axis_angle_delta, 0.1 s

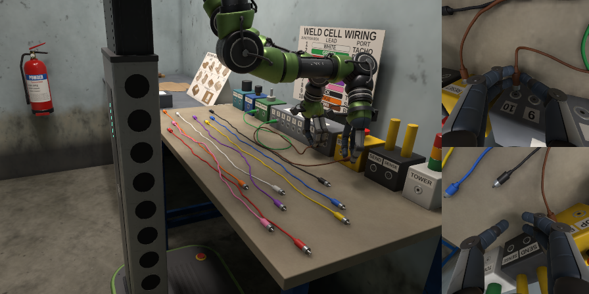R 418 -357 86, 0 0 -100, 48 88 0, 22, tips 0 -20 146, 12 19 147, -12 19 147. L 450 -164 48, -1 -34 -94, 7 94 -34, 7, tips 0 14 145, 12 -10 146, -12 -10 146. Base. Camera -262 -988 436, 38 85 -37, 92 -40 2

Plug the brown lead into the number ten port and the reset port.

right position: 0.0 0.0 0.0; gripper: 2.1; thumb: 0.0 0.0 0.0; index: 0.0 0.0 0.0; middle: 0.0 0.0 0.0
left position: 0.6 0.0 -0.2; rotation: -0.04 -0.86 -0.51 0.8; gripper: 0.0; thumb: 0.0 -2.0 -0.8; index: 0.0 1.7 -0.8; middle: 0.0 1.6 -0.8
